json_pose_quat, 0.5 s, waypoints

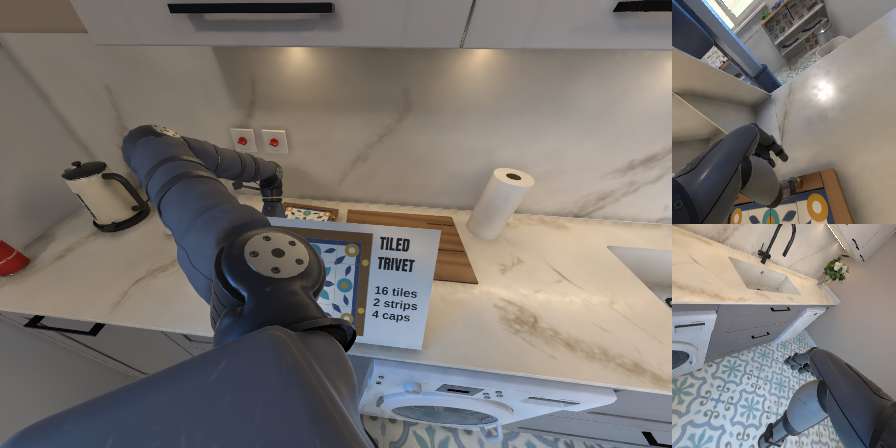R 424 -444 275, 0 1 -100, 100 0 0, 96, tips 15 -12 123, 21 106 124, 4 106 125, -13 107 122, -28 104 102. L 97 612 54, 1 4 -100, 36 93 4, 14, tips 16 -26 124, 15 -67 126, 7 -44 74, -10 -41 66, -22 -39 60. Base. Head 66 43. Camera 83 68 598, 30 67 -68, 91 -41 0
{"right": {"position": [0.424, -0.444, 0.275], "rotation": [0.002, -0.707, -0.707, -0.003], "gripper": 0.096, "thumb": [0.015, -0.012, 0.123], "index": [0.021, 0.106, 0.124], "middle": [0.004, 0.106, 0.125], "ring": [-0.013, 0.107, 0.122], "little": [-0.028, 0.104, 0.102]}, "left": {"position": [0.097, 0.612, 0.054], "rotation": [0.001, 0.183, 0.983, 0.020], "gripper": 0.014, "thumb": [0.016, -0.026, 0.124], "index": [0.015, -0.067, 0.126], "middle": [0.007, -0.044, 0.074], "ring": [-0.010, -0.041, 0.066], "little": [-0.022, -0.039, 0.060]}, "base": [0.000, 0.000, 0.000], "head": [1.150, 0.752]}

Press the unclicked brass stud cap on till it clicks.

{"right": {"position": [0.425, -0.438, 0.278], "rotation": [0.000, -0.707, -0.707, 0.000]}, "left": {"position": [0.098, 0.616, 0.059], "rotation": [-0.001, 0.185, 0.983, 0.000], "gripper": 0.013, "thumb": [0.015, -0.027, 0.125], "index": [0.015, -0.068, 0.125], "middle": [0.006, -0.044, 0.073]}}
